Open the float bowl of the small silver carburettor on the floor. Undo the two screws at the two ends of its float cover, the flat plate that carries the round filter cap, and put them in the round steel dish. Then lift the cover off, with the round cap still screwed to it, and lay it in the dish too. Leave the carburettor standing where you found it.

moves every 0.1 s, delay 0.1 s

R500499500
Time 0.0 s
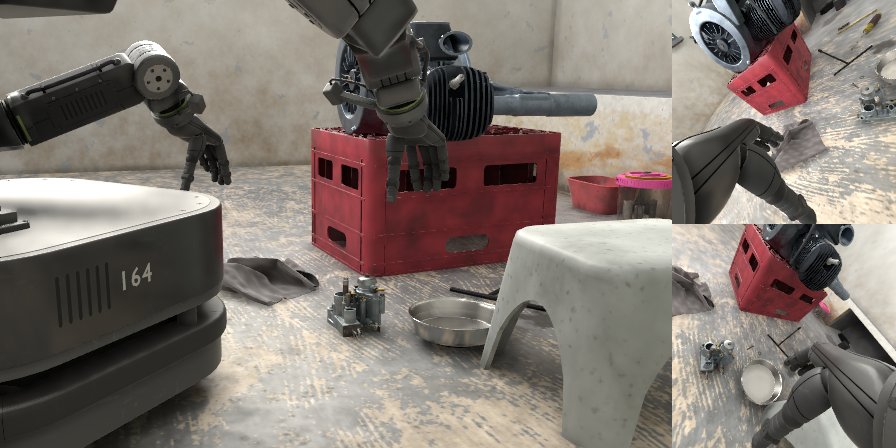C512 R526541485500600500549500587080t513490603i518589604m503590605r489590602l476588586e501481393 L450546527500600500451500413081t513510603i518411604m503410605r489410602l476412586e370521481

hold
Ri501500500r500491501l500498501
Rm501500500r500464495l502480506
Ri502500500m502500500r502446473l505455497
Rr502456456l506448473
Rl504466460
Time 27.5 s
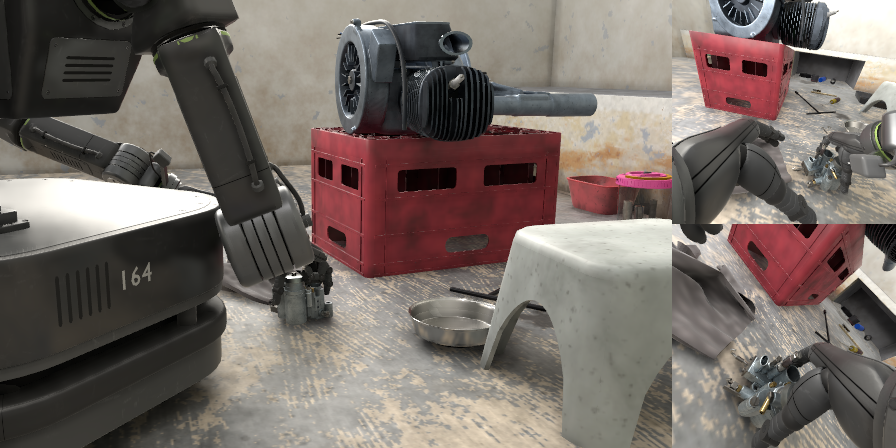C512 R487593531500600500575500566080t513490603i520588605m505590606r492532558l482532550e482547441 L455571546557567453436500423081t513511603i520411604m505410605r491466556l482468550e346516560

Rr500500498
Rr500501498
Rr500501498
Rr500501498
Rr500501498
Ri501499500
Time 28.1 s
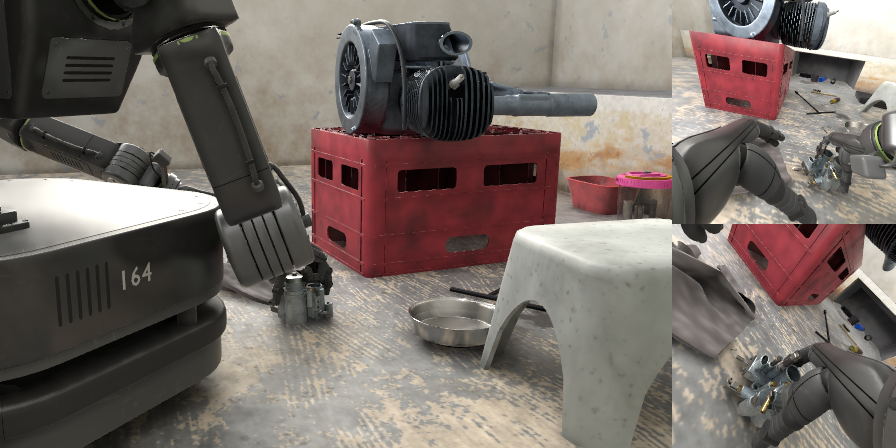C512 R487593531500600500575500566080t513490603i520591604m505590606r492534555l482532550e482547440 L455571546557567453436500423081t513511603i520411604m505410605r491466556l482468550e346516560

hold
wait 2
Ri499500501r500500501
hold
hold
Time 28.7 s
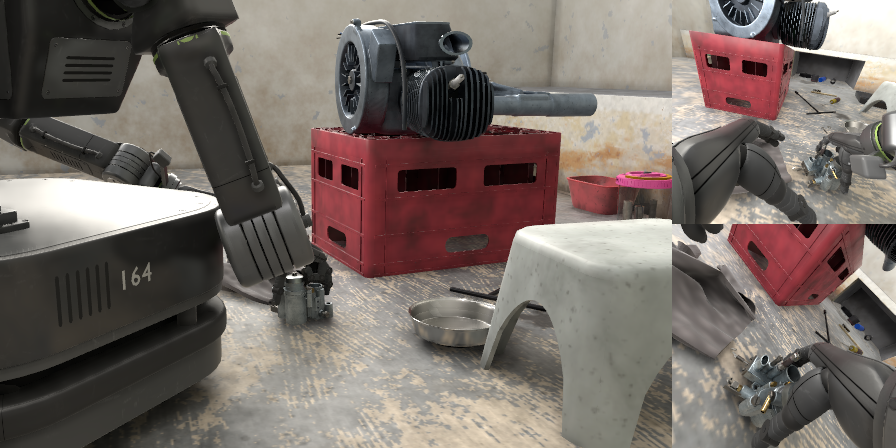C512 R487593531500600500575500566080t513490603i520591604m505590606r492534555l482532550e482547440 L455571546557567453436500423081t513511603i520411604m505410605r491466556l482468550e346516560

hold
hold
hold
hold
Ri501501500
hold
Ri501501500
Ri500501500
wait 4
Rr500499500
hold
Ri500499501
hold
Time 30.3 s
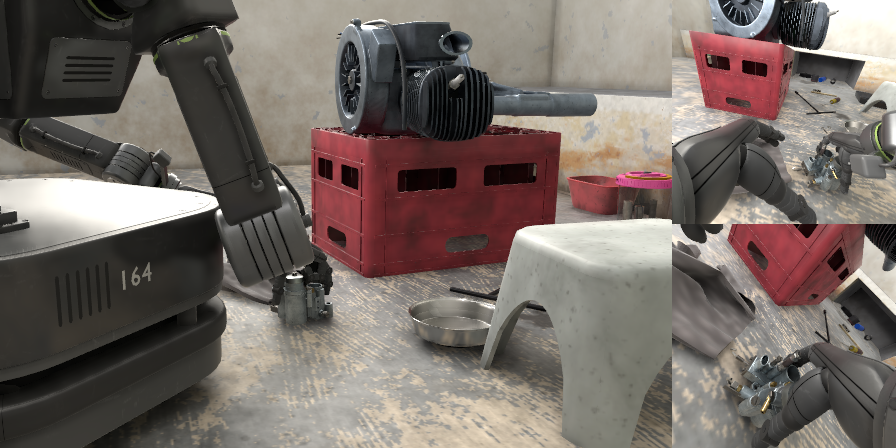C512 R487593531500600500575500566080t513490603i520590604m505590606r492534556l482532550e482547440 L455571546557567453436500423081t513511603i520411604m505410605r491466556l482468550e346516560

hold
hold
Ri501501500
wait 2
Re511496502
Re527489506
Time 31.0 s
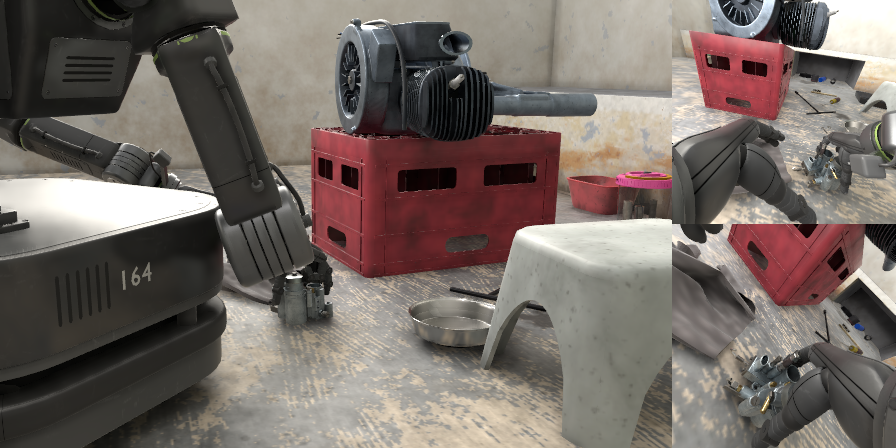C512 R487593531500600500575500566080t513490603i520589604m505590606r492533555l482532550e482547440 L455571546557567453436500423081t513511603i520411604m505410605r491466556l482468550e346516560

Rr500501500e541482511
Re545477515
Ri499500500e544474518
Re541472520
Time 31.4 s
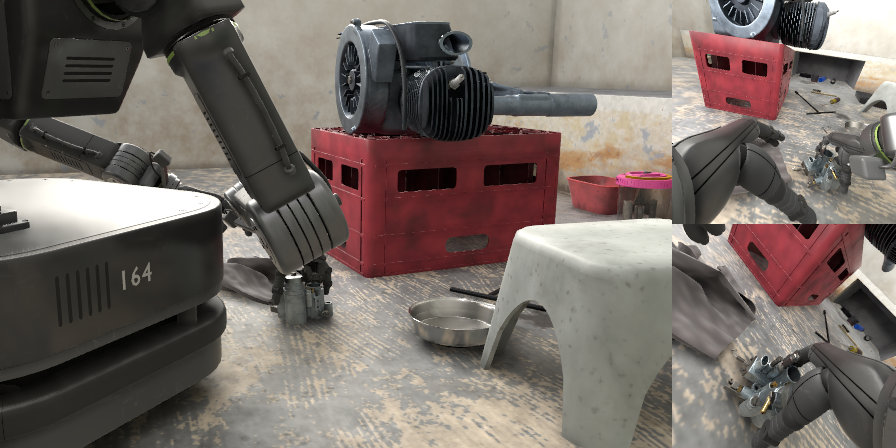C512 R487593531501600500575499566080t513490603i521589604m505590606r492534555l482532550e493542443 L455571546557567453436500423081t513511603i520411604m505410605r491466556l482468550e346516560

R501499500e537472522
R501494500e528477516
R501487499r500499500e518484509
R498480502500499501500e520479513
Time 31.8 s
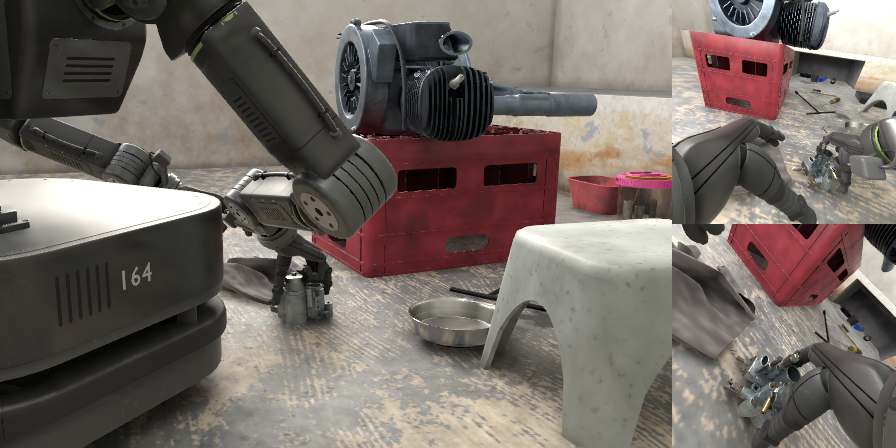C512 R487593531501600500575499566080t513490603i519589604m505590606r492534555l482532550e506534450 L455571546557567453436500423081t513511603i520411604m505410605r491466556l482468550e346516560

R500476501e537454531
R508467497e548432538
R518461490499495500500e547425525
R523462487496480502500e540431496
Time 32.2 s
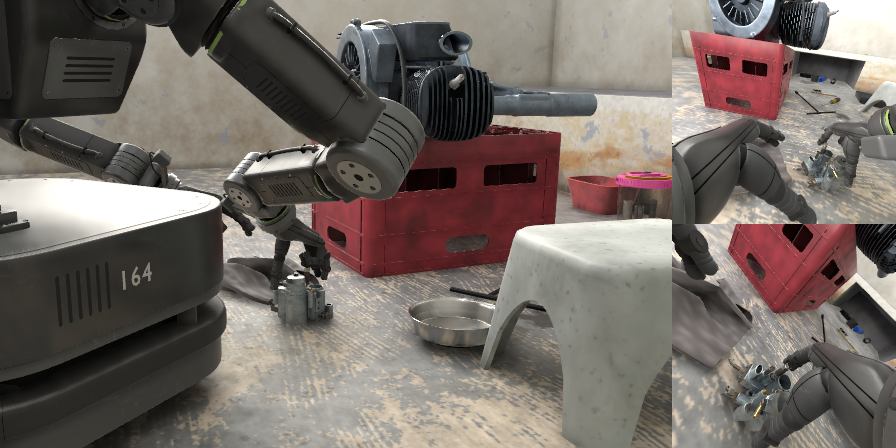C512 R487585532500600501574499567080t513490603i519589604m505590606r492533555l482532550e516521458 L455571546557567453436500423081t513511603i520411604m505410605r491466556l482468550e346516560

R525469487493463504500e531443471 L502500499
R526477487490451505500e524451460 L509504498
R528481486490446505500e518454462 L517509497500501500500
R530485486490444504500 L525514495
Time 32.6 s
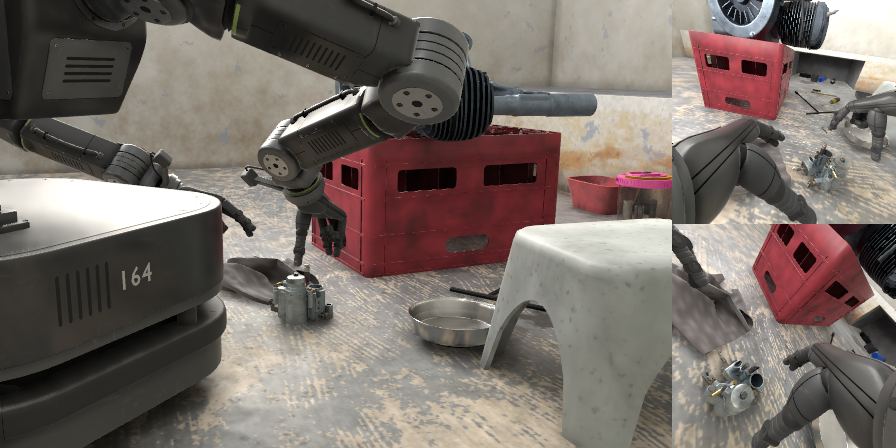C512 R495575527498600494548507588080t513490603i520589604m505590606r492533555l482532550e528500453 L456571546557567453436500423081t513511603i520411604m505410605r491466556l482468550e347516560

R531487486491444502500 L530518494500502500500
R531489487491445501500 L533519494
R531491488492447499500 L533518494501502500500
R528493489493451498500 L530516495
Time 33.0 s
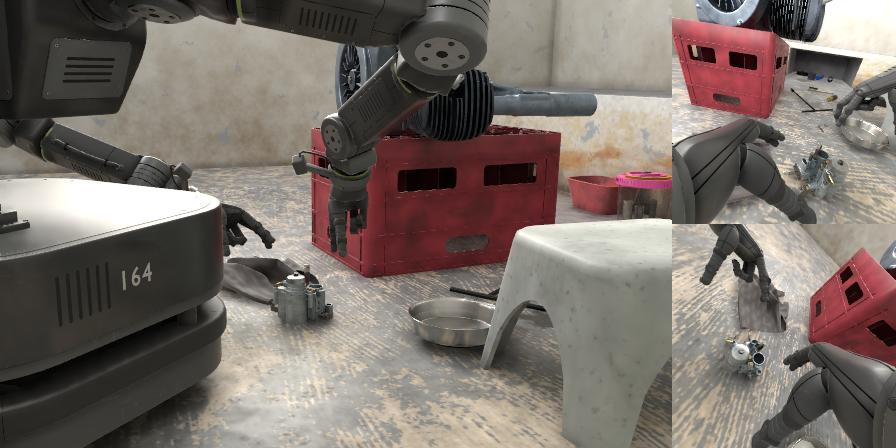C512 R505571521504598481485519597080t513490603i520589604m505590606r492533555l482532550e532487446 L466577544556567451435500424081t513511603i520411604m505410605r491466556l482468550e357521559

R523495490494458497500 L524513495
R514496494496472498500 L515508497
L507504499
L502501500
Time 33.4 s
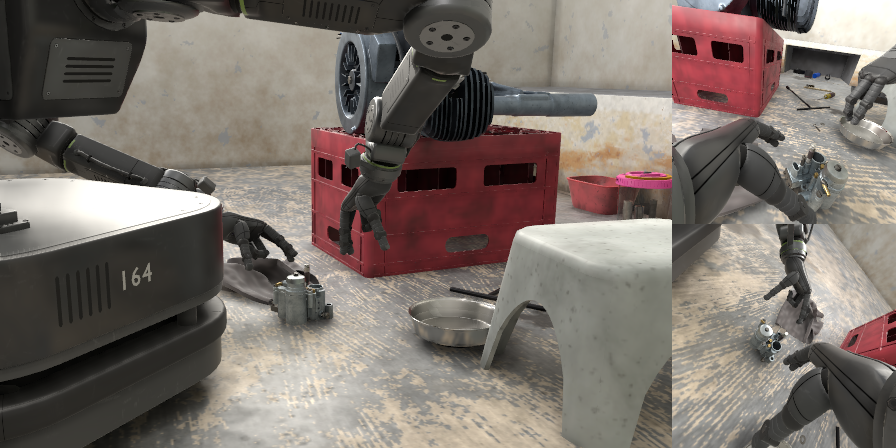C512 R514569517517596479441527576080t513490603i520589604m505590606r492533555l482532550e532483447 L475582542556567451434500425081t513511603i520411604m505410605r491466556l482468550e366525556

hold
hold
Rt501500500i500501500
Rt516507502i501506497m500503499r500500502
Rt541534497i502517491m500514497r499501517l500500506
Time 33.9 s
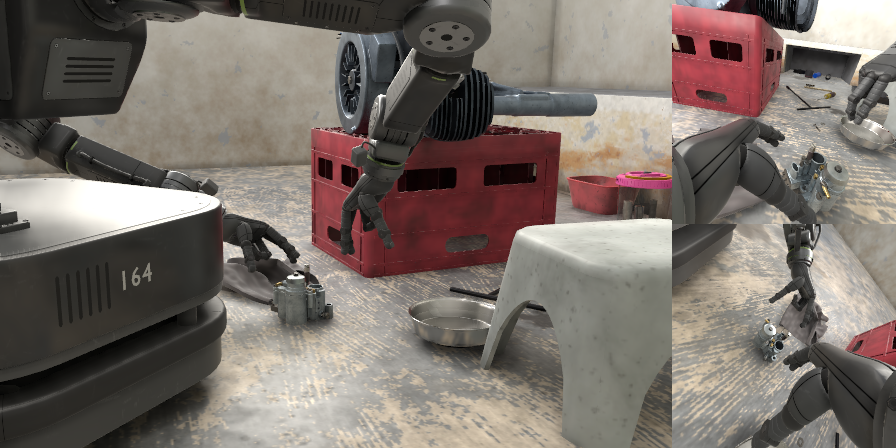C512 R515569517518596479439528574080t513490603i520589604m505590606r492533555l482532550e532483447 L475582542556567451434500425081t513511603i520411604m505410605r491466556l482468550e367525556

Rt549559482i502525484m499526491r496527542l497509527
Rt531576466i502526479m499532484r494571536l488540536
Rt496570461m499520488r494585508l484566517
Rm499511491r497564485l486561496
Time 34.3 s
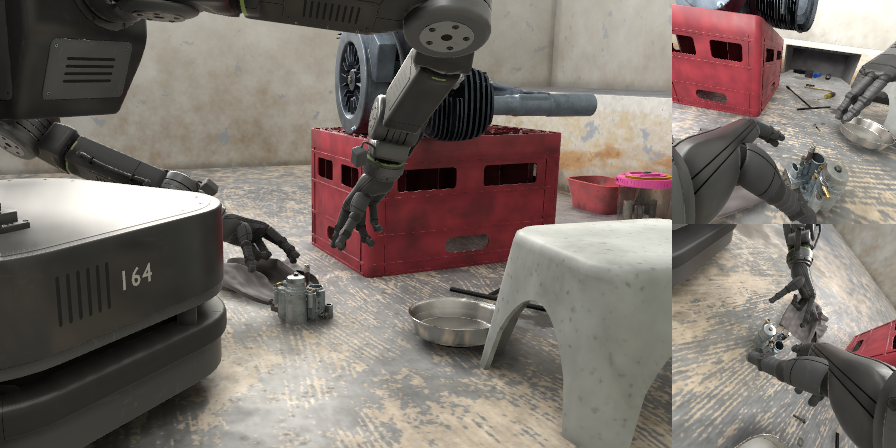C512 R515569517518596479439528574049t568555581i522614588m504620594r487577602l475552585e532483447 L475582542556567451434500425081t513511603i520411604m505410605r491466556l482468550e367525556

Rt484519489m499505495l492532487
Rt493503500i501499500m500494505r500505496l498507494
Rt495494508i502489509m500452518r501473516l500492505
Rt491488513i503485512m501415497r504429511l508459511
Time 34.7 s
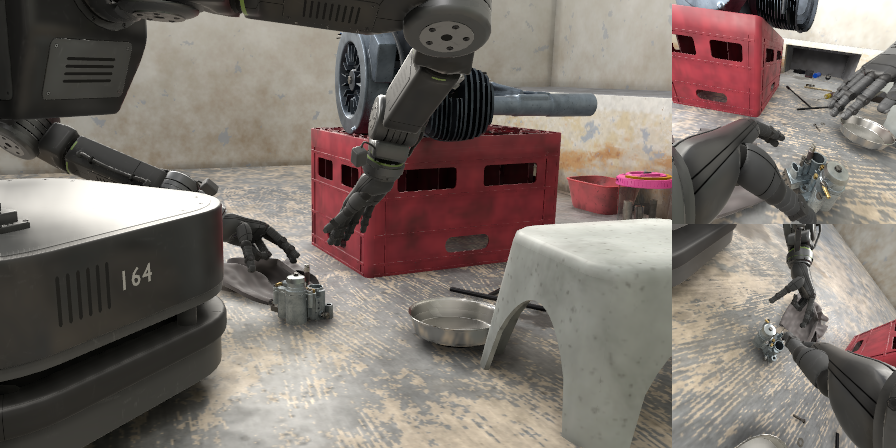C512 R515569517518596479439528574021t549585565i522616587m504622592r485620585l465598576e532483447 L475582542556567451434500425081t513511603i520411604m505410605r491466556l482468550e367525556

Rt483484513i502481512m501420461r506415475l515435490
Rt484487508i501487507m497455449r505440452l514444465
Rt488493503l511473461
Rt495496501i500496501m501499491l504496477
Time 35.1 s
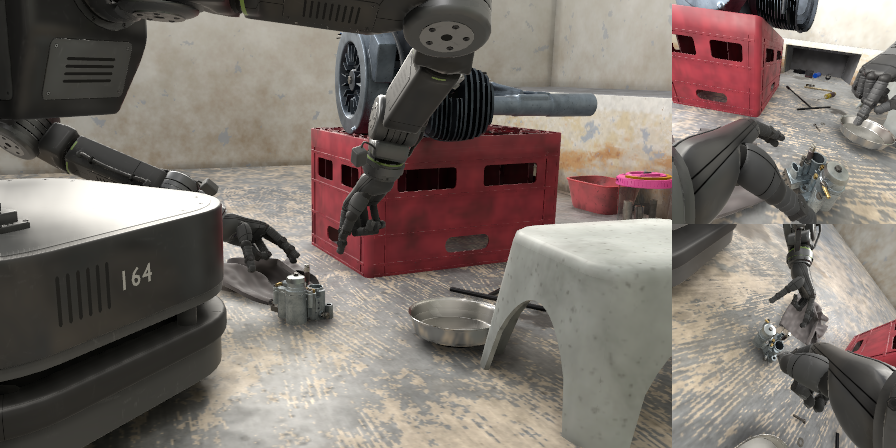C512 R515569517518596479439528574000t531569579i524592603m504533561r491531562l480531560e532483447 L475582542556567451434500425081t513511603i520411604m505410605r491466556l482468550e367525556

Rt498497501i500501499m501500496r500500494
Rt499500499r500501496l500500497 L501501498
Rt499499500i500504498 L506507493500499500500
Ri500504498r500501498 L512515488
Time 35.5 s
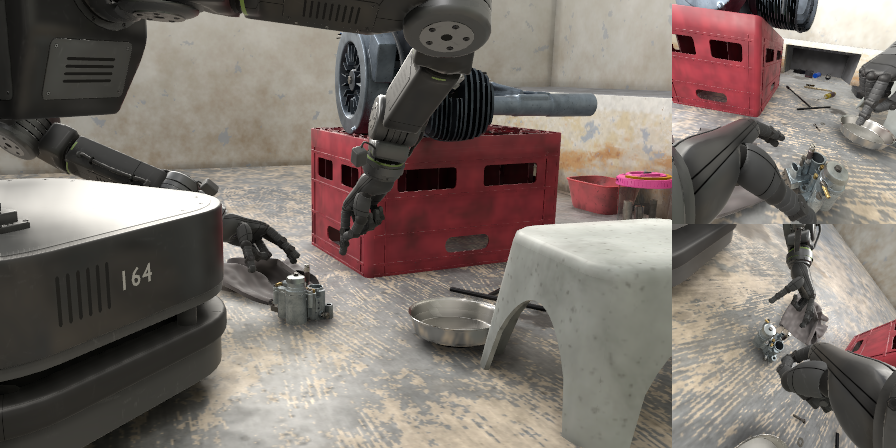C512 R515569517518596479439528574000t528567580i524589604m505533554r492531551l481531546e532483447 L475583542556567451434500425081t513511603i520411604m505410605r491466556l482468550e367525556

Rt500499500 L517520484e518517481
L518522483e521517479
L517520484500499500500e520516480
L516518486e518514481
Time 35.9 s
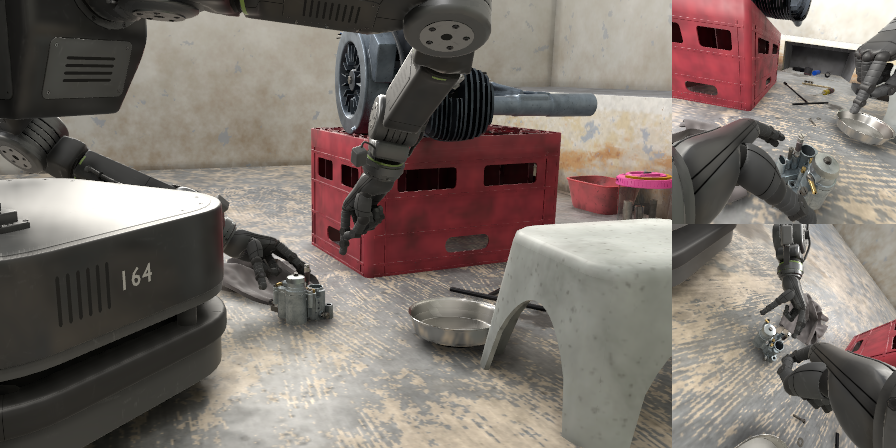C512 R515569517518596479439528574000t527566580i523589604m505533554r492532549l481531546e532483447 L481589537556567451435500424081t513511603i520411604m505410605r491466556l482468550e372530550

L513515488e515512483
L511512491e513509485
L509510492e510507487
L507508494e509506490
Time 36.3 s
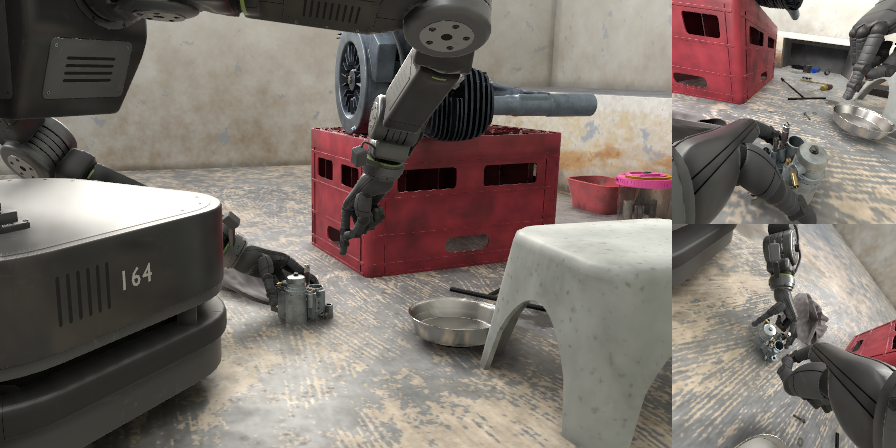C512 R515569517518596479439528574000t527566580i523589604m505533554r492532549l481531546e532483447 L485595533556567452435500424081t513511603i520411604m505410605r491466556l482468550e377534544

L505505496e506504494
Le503502497
hold
Lt500498501
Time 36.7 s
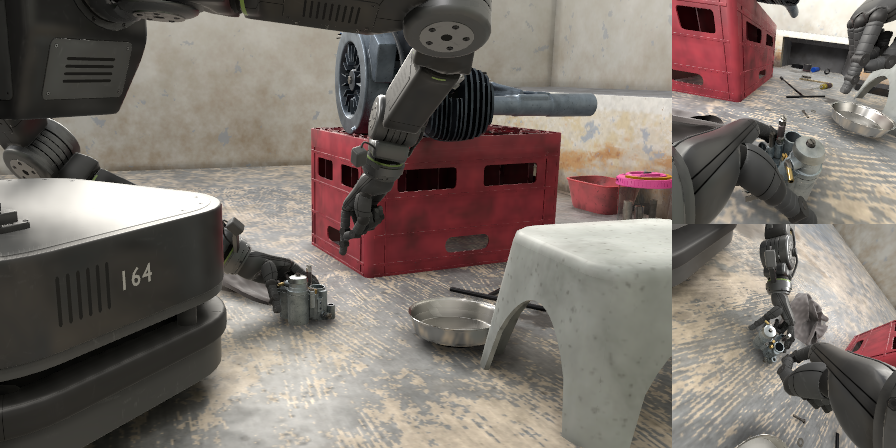C512 R514569517518596479439528574000t527566580i523589604m505533554r492532549l481531546e532483447 L487596532556567452435500424081t513512603i520410604m505410605r492466556l482468550e380536542

hold
Lt500497501
Li500503501
Lt500498501i500504502m500505500
Lt500499500
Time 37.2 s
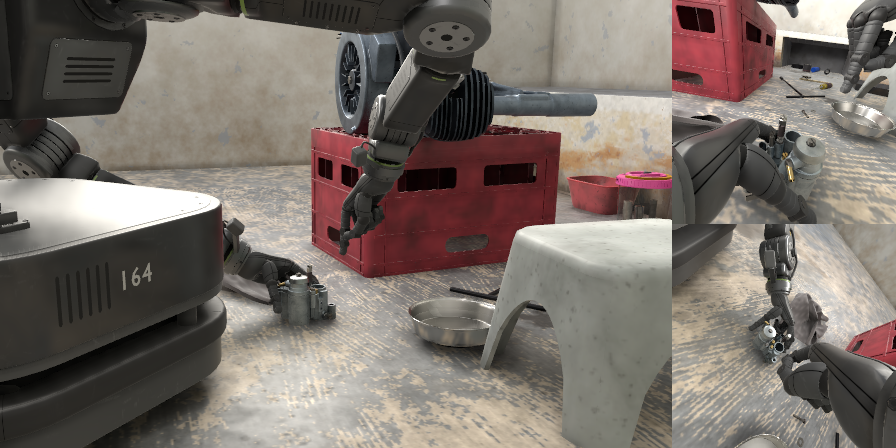C512 R515569517518596479439528574000t527566580i523589604m505533554r492532549l481531546e532483447 L487596532556567452435500424081t512511603i520411604m505411605r492466556l482468550e380536542

Li500503501m500505500
Lt500496501i501500500m500501500
Lt501481505i500504501m500506501r500500498l500499499
Lt501468506i500511503m499513501l501500498
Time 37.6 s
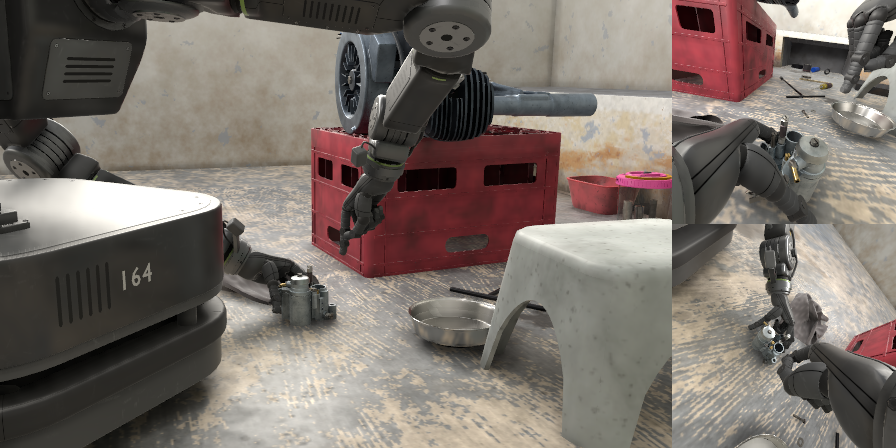C512 R515569517518596479439528574000t527566580i523589604m505533554r492532549l481531546e532483447 L487597532556567452435500424081t512513602i520413605m506414605r492466556l482468550e380536542

L500499500t502462503i499516503m499518500r500500497l501500498
Li500515502m498517499l501500498
Lt503471500i500518502m498521498r500500498l501500498
Lm498523498r500500498l501500498
